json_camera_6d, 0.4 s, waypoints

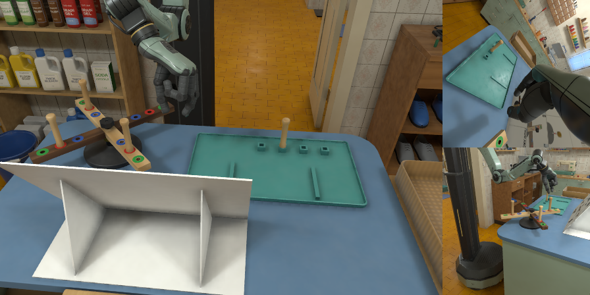R -110 -96 844, -8 94 34, 96 16 -21, 17, tips 19 31 149, 20 82 150, 8 52 89, -13 48 79. Camera 1480, 0 -79 -61
{"arm": {"position": [-0.110, -0.096, 0.844], "rotation": [0.255, -0.311, 0.915, 0.964, 0.161, -0.214], "gripper": 0.017, "thumb": [0.019, 0.031, 0.149], "index": [0.020, 0.082, 0.150], "middle": [0.008, 0.052, 0.089], "ring": [-0.013, 0.048, 0.079]}}

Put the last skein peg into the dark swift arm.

{"arm": {"position": [0.045, -0.104, 0.888], "rotation": [0.148, -0.325, 0.934, 0.988, 0.096, -0.123], "gripper": 0.017, "thumb": [0.020, 0.031, 0.149], "index": [0.020, 0.081, 0.150], "middle": [0.008, 0.052, 0.089], "ring": [-0.013, 0.048, 0.079]}}
